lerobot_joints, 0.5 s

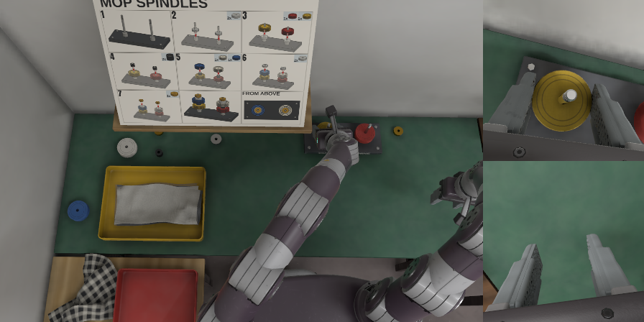R joints 42 19 4 117 0 40 -26, 318 -420 131, -1 0 -100, 26 96 0, 49. L joints -41 46 21 64 -54 29 -96, 575 -143 70, 61 -1 -79, -2 -100 0, 58. Torso joints 635. Base. Camera 79 144 1287, 32 -2 -95, -8 -100 -1
{"right_j1.pos": 41.6, "right_j2.pos": 18.7, "right_j3.pos": 4.3, "right_j4.pos": 117.1, "right_j5.pos": -0.2, "right_j6.pos": 40.2, "right_j7.pos": -26.2, "right_grip.pos": 52, "left_j1.pos": -41.0, "left_j2.pos": 45.5, "left_j3.pos": 21.3, "left_j4.pos": 64.4, "left_j5.pos": -54.0, "left_j6.pos": 28.9, "left_j7.pos": -96.0, "left_grip.pos": 62, "t1.pos": 635.0, "forward.pos": 0.0, "left.pos": 0.0, "turn_left.pos": 0.0}

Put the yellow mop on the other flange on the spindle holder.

{"right_j1.pos": 41.6, "right_j2.pos": 18.6, "right_j3.pos": 4.3, "right_j4.pos": 117.1, "right_j5.pos": -0.2, "right_j6.pos": 40.2, "right_j7.pos": -26.1, "right_grip.pos": 52, "left_j1.pos": -40.9, "left_j2.pos": 46.6, "left_j3.pos": 21.2, "left_j4.pos": 63.9, "left_j5.pos": -53.7, "left_j6.pos": 29.2, "left_j7.pos": -96.4, "left_grip.pos": 51, "t1.pos": 634.9, "forward.pos": 0.0, "left.pos": -0.1, "turn_left.pos": 0.0}
